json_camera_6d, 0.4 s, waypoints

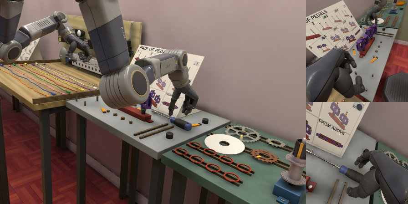R 100 38 993, -24 91 34, 76 -4 65, 63, tips 15 7 124, 23 86 125, 6 85 125, -10 40 66, -22 39 60. L -335 -177 1157, -3 99 -15, -100 -4 -8, 14, tips 18 -27 106, 17 -67 108, 6 -44 74, -10 -40 66, -21 -39 60. Base. Camera 390, 9 -95 -30
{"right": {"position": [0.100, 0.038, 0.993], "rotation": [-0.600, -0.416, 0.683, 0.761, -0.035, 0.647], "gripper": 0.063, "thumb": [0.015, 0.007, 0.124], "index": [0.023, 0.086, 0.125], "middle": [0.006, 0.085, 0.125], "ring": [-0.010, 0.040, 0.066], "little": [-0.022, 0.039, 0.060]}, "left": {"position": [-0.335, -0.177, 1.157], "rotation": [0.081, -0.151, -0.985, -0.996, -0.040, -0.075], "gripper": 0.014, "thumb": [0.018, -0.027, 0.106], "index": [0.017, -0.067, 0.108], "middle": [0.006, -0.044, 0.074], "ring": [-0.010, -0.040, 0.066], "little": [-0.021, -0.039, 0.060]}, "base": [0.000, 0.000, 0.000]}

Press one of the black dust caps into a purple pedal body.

{"right": {"position": [0.091, 0.039, 0.962], "rotation": [-0.544, -0.388, 0.744, 0.815, -0.035, 0.578], "gripper": 0.038, "thumb": [0.015, 0.018, 0.124], "index": [0.023, 0.073, 0.125], "middle": [0.006, 0.073, 0.125], "ring": [-0.010, 0.040, 0.066], "little": [-0.021, 0.039, 0.060]}, "left": {"position": [-0.335, -0.177, 1.156], "rotation": [0.096, -0.175, -0.980, -0.994, -0.070, -0.085], "gripper": 0.014, "thumb": [0.018, -0.027, 0.106], "index": [0.018, -0.067, 0.108], "middle": [0.006, -0.044, 0.074], "ring": [-0.010, -0.040, 0.066], "little": [-0.021, -0.039, 0.060]}, "base": [0.000, 0.000, 0.000]}
